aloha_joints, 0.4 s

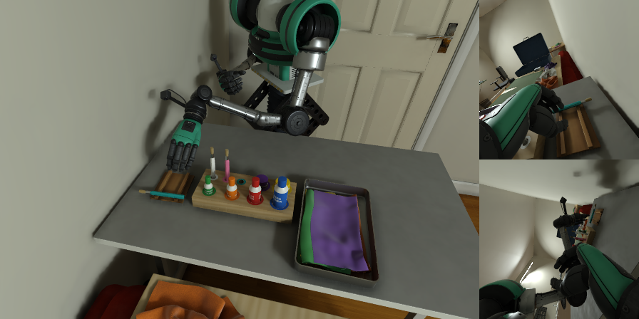R joints -25 24 -25 128 120 -46 9, 216 53 196, -39 78 48, 85 51 -14, 18, tips 15 30 125, 21 63 125, 4 63 125, -13 63 121, -28 66 110. L joints 18 14 -10 107 150 83 -108, 560 321 82, 39 13 -91, -44 -84 -30, 23, tips 15 -28 125, 21 -66 126, 4 -66 125, -13 -66 121, -27 -69 109. Torso joints 276. Base. Camera 685 1016 630, -35 -71 -61, -90 43 1
[0.314, 0.249, -0.177, 1.866, 2.617, 1.457, -1.892, 0.24, 0.015, -0.028, 0.125, 0.021, -0.066, 0.126, 0.004, -0.066, 0.125, -0.013, -0.066, 0.121, -0.027, -0.069, 0.109, -0.429, 0.422, -0.444, 2.240, 2.089, -0.807, 0.154, 0.19, 0.015, 0.030, 0.125, 0.021, 0.063, 0.125, 0.004, 0.063, 0.125, -0.013, 0.063, 0.121, -0.028, 0.066, 0.110, 0.276, 0.000, 0.000, 0.000]

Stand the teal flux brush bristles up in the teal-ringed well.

[0.501, 0.210, -0.099, 1.570, 2.699, 1.402, -2.129, 0.24, 0.015, -0.028, 0.125, 0.021, -0.066, 0.126, 0.004, -0.065, 0.125, -0.013, -0.066, 0.121, -0.028, -0.069, 0.109, -0.429, 0.422, -0.444, 2.241, 2.089, -0.807, 0.153, 0.19, 0.015, 0.030, 0.125, 0.021, 0.064, 0.125, 0.004, 0.063, 0.125, -0.013, 0.063, 0.121, -0.028, 0.065, 0.109, 0.276, 0.000, 0.000, 0.000]
